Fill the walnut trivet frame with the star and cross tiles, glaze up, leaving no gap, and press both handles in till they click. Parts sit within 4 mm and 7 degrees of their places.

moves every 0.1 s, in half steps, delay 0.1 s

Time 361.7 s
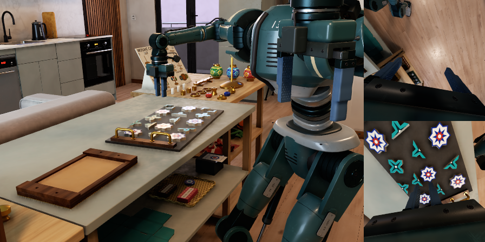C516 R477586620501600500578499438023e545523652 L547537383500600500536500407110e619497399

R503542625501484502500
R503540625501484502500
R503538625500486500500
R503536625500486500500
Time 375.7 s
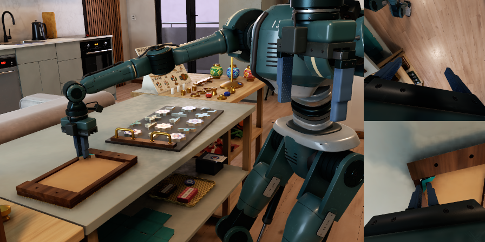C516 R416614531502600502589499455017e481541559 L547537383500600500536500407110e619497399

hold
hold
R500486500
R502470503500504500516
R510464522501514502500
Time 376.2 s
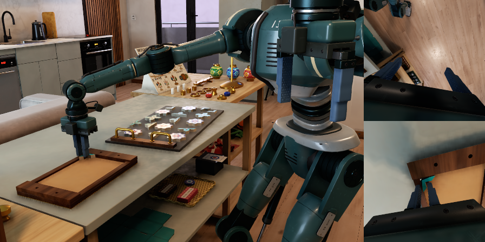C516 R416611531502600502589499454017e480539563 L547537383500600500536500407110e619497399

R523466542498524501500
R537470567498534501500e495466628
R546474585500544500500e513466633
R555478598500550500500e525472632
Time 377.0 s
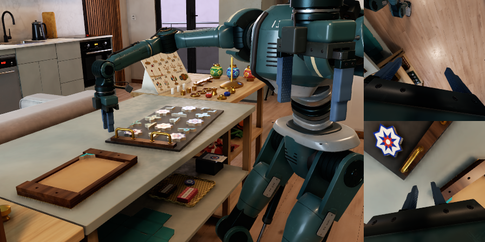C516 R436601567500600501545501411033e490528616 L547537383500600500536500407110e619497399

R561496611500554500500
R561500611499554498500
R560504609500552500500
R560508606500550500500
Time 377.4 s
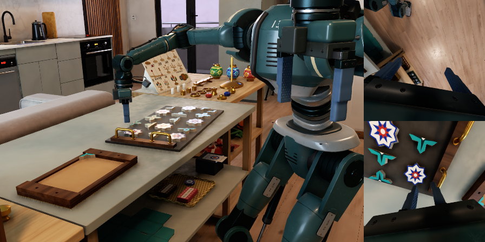C516 R448601591500600501507501400033e506526635 L547537383500600500536500407110e619497399

R558512603500550500500
R551518591500546500500
R543522577500538500500
R531528558499530498500
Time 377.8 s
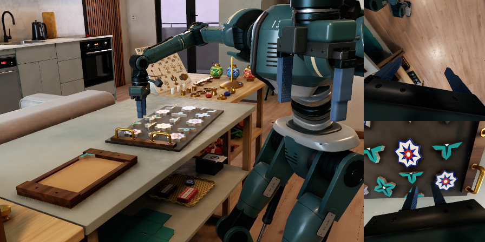C516 R459604611500600500473500404033e522525645 L547537383500600500536500407110e619497399

R522532541500524500500
R512530521500514500500
R504522507
R499512498
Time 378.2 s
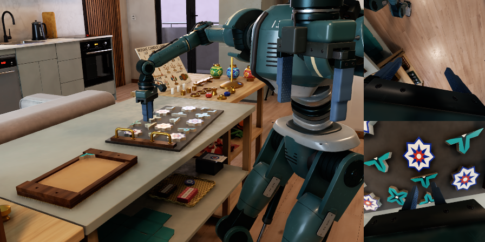C516 R462610617500600500462500408033e525525646 L547537383500600500536500407110e619497399

hold
hold
R501500502
hold
R500500500
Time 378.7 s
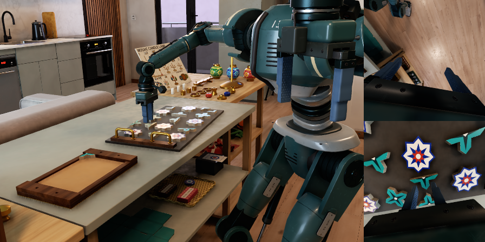C516 R462611617500600500462500407033e524525646 L547537383500600500536500407110e619497399

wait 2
R496508498
R495518496
R498524497499502498500
R499522498
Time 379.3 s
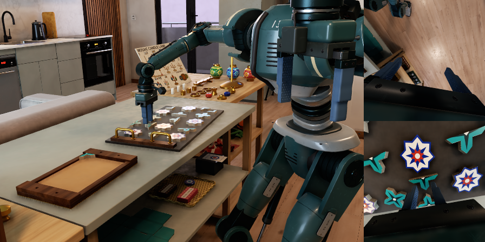C516 R462614616500600500462500408033e522526645 L547537383500600500536500407110e619497399

R500514500
hold
hold
R500500500500500500482
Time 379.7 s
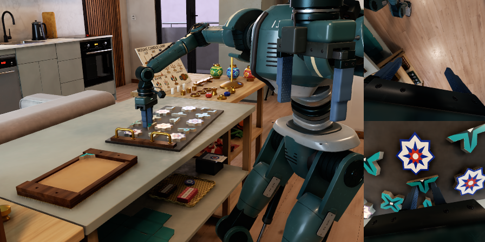C516 R462616616501600499461500408033e522526645 L547537383500600500536500407110e619497399

hold
hold
hold
hold
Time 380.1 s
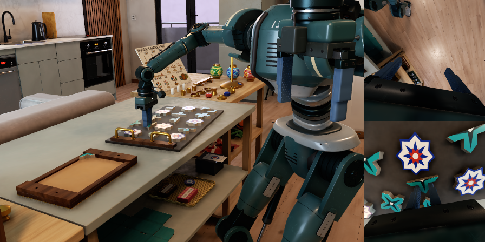C516 R462616616501600499461500408021e522526645 L547537383500600500536500407110e619497399

hold
R500484500
R501466497500496500500
R495454482498486501500
R486450461500474500500
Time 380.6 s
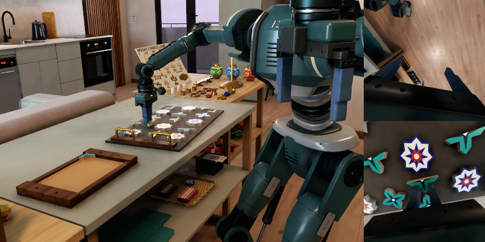C516 R461610615500600499466499406021e523525646 L547537383500600500536500407110e619497399

R475452430500462500500
R467460402500454500500
R463472386500450500500e428502459
R462482381500448500500e420500447
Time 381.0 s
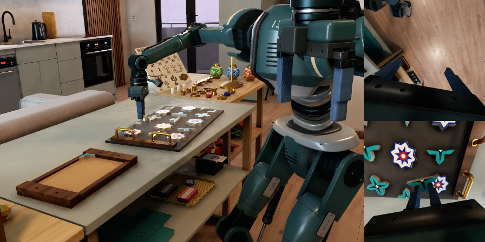C516 R455601595501600499498499400021e513526640 L547537383500600500536500407110e619497399

R460488381501446502500e417500435
R461492379501446502500
R460494378500448500500
R461498379500448500500
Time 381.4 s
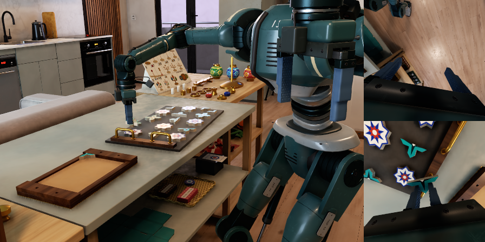C516 R447599569500600500537500407021e495527624 L547537383500600500536500407110e619497399

R461500379498448501500
R461504379498448501500
R461508382501448502500e450508392
R462512388501450502500e461508389
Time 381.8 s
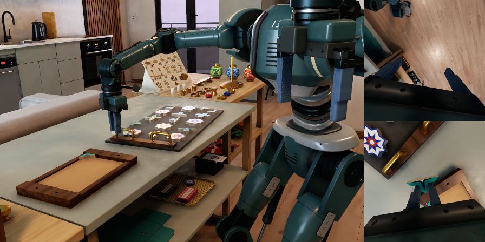C516 R439600543500600500570500429021e483529602 L547537383500600500536500407110e619497399

R467516402498456501500e473512401
R473524419498464501500
R481530443501472502500
R487532463501478502500
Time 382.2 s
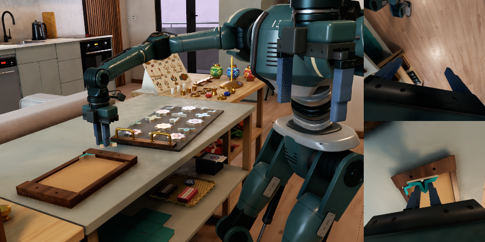C516 R433605525500600500587500451021e479532582 L547537383500600500536500407110e619497399

R493530483
R497524495498496501500
hold
R501504502
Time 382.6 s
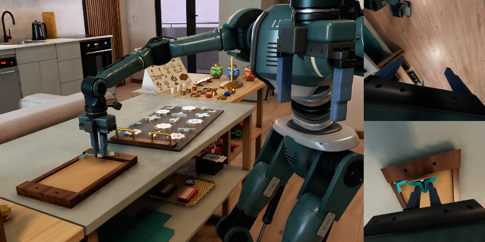C516 R432610522500600500590500456021e479535579 L547537383500600500536500407110e619497399

hold
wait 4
R500502500
R498506501
R498510501501500497500
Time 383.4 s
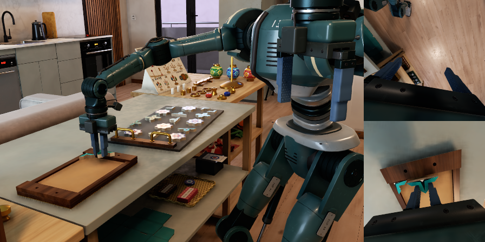C516 R433610523500600500590500456021e479536579 L547537383500600500536500407110e619497399

R500512500
R500512500
R501512502
R501510502
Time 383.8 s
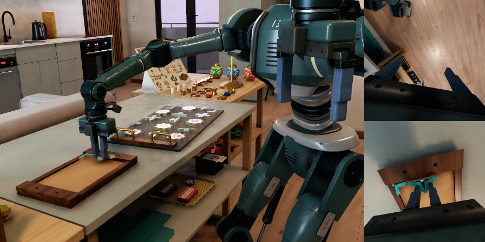C516 R432613523501600500590499456021e479537578 L547537383500600500536500407110e619497399

R501508502
R500508500
R500506500
hold
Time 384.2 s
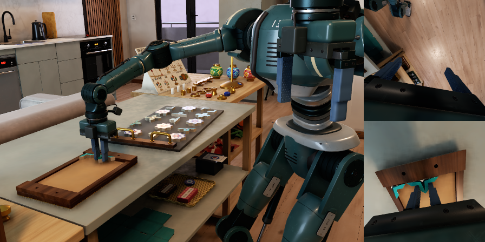C516 R433615523501600500590499456021e479538577 L547537383500600500536500407110e619497399

hold
R500500500500500500510
R500500500500500500508
hold
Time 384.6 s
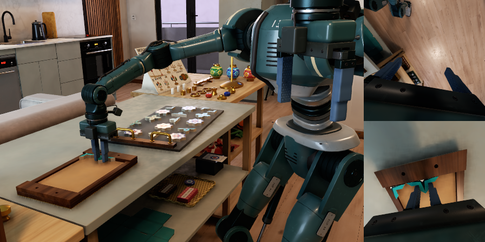C516 R433615523501600500590499456029e479538577 L547537383500600500536500407110e619497399

hold
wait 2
R500484500500502500500
R501468504500504500493
R507460524500508500500
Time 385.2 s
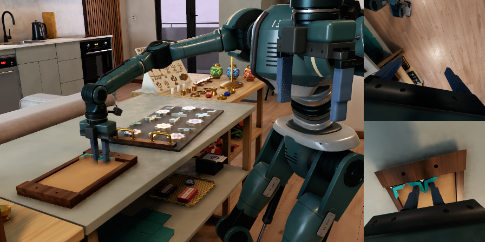C516 R433613523501600500589499455027e479537579 L547537383500600500536500407110e619497399

R516462549500516500500e501470564
R524466580500524500500e510468592
R533470605500530500500e524476613
R539476621500532500500e540480622
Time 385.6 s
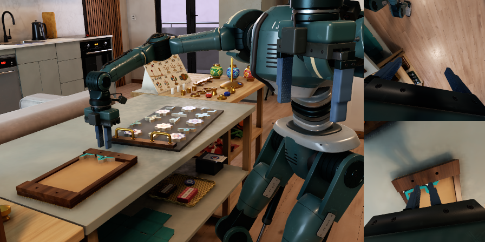C516 R436605536500600500583500444022e481531598 L547537383500600500536500407110e619497399

R540482627500534500500e547480615
R541490628501534497500
R540494627501534497500
R539496628500534500500
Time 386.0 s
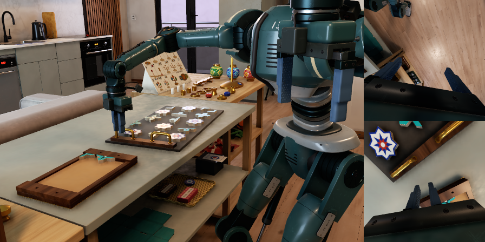C516 R445601563500600500566500425022e494528622 L547537383500600500536500407110e619497399

R541498628500536500500
R541498628500536500500
R541498628502534499500
R540500627502534499500
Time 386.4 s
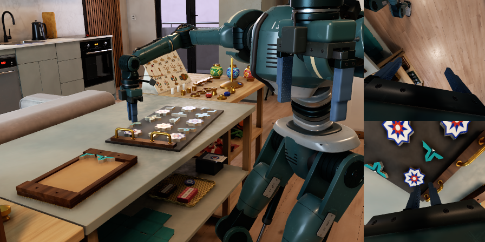C516 R453601591500600500543500410022e512526639 L547537383500600500536500407110e619497399

R540500627500534500500
R540502627500534500500
R540502629500534500500
R540504629502534499500
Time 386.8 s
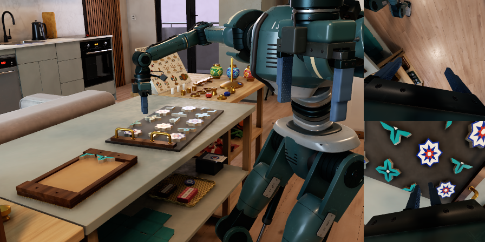C516 R462601619500600500519500402022e530524649 L547537383500600500536500407110e619497399

R540504627502534499500
R540506627500534500500
R540508627500534500500e545498511
R539510625500534500500e534504509
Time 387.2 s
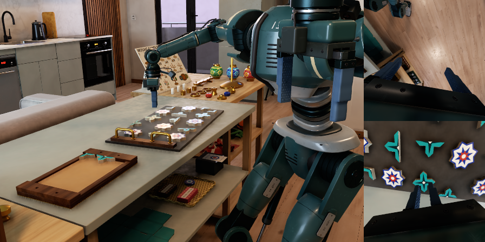C516 R470602647500600500493500400022e542523652 L547537383500600500536500407110e619497399

R538512619500532500500
R535516608502530499500
R530518593502526499500
R521520572501520502500
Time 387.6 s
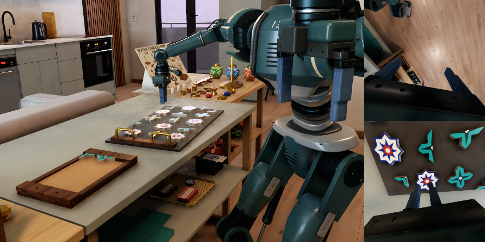C516 R478605672500600500470500405022e545523652 L547537383500600500536500407110e619497399

R515522552501514502500
R508524526502508499500
R501522509
hold
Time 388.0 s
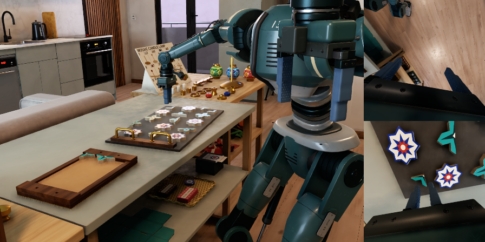C516 R480610681500600500461500408022e542524651 L547537383500600500536500407110e619497399

R500504500
hold
hold
hold
R502508499
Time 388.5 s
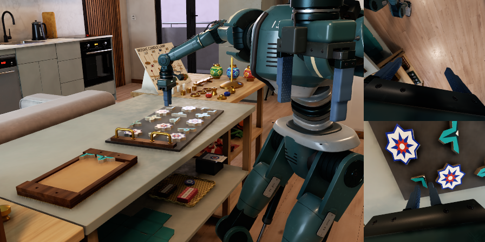C516 R480611681500600500461500408022e541524651 L547537383500600500536500407110e619497399

R503516498498500501500
R502520499
R502520499
R500514500
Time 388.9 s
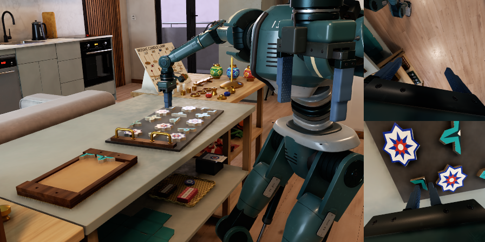C516 R481614681500600499461499408022e540524651 L547537383500600500536500407110e619497399

hold
hold
R500498500500500500485
hold
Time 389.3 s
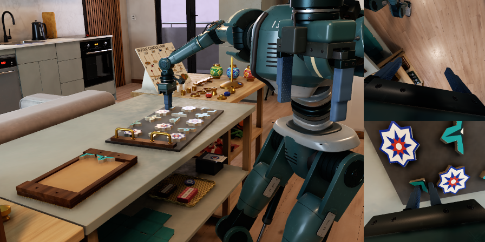C516 R481615681500600499461499408022e540524651 L547537383500600500536500407110e619497399

R500500500
hold
hold
hold
R500486500
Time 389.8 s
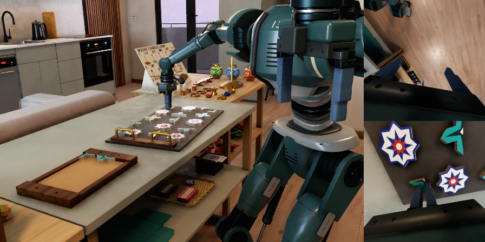C516 R481615681500600499461499408009e540524651 L547537383500600500536500407110e619497399

R499472496
R496470479500494500500
R491474458500488500500
R484478429500480500500e522496505
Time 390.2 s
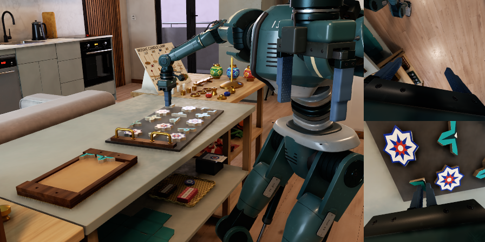C516 R480610678500600499464499407009e544523652 L547537383500600500536500407110e619497399

R482480404500474500500e518500502
R476484387500470500500
R475486378500468500500
R472486374500468500500
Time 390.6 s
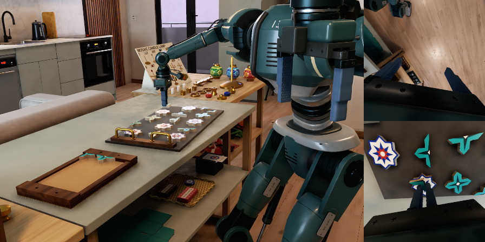C516 R476606656500600500483500401009e545522652 L547537383500600500536500407110e619497399

R474486373499468498500
R474488373499468498500
R474490373498468501500
R474490373498468501500
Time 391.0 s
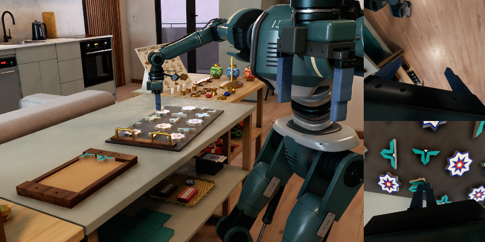C516 R470603629500600500508500400009e537523650 L547537383500600500536500407110e619497399

R474490373499468498500
R472490374499466498500
R472492374500466500500
R474492373500468500500
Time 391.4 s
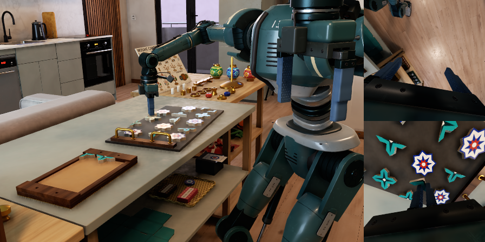C516 R465601601500600500532500405009e520525644 L547537383500600500536500407110e619497399

R474492373498468501500e413506447
R474492373498468501500e412498438
R472494374500468500500
R473496376500468500500
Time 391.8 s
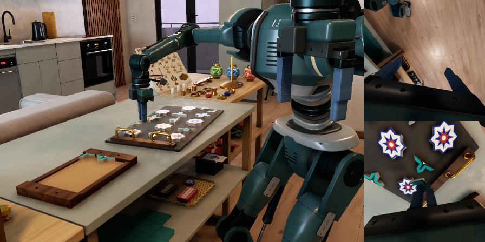C516 R460599574500600500554500416009e501526630 L547537383500600500536500407110e619497399

R475496375498468501500
R475500375498468501500
R474504373500468500500
R473508376500468500500
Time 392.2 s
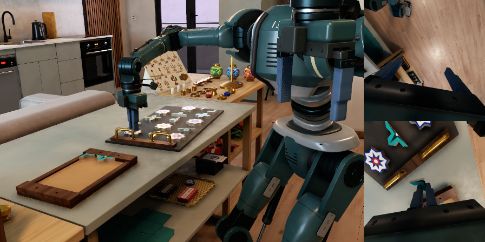C516 R455599547500600500573500432009e486528609 L547537383500600500536500407110e619497399

R475512382498470501500e460508395
R479516399498472501500e470510400
R483520416500476500500e481512412
R488528438500482500500
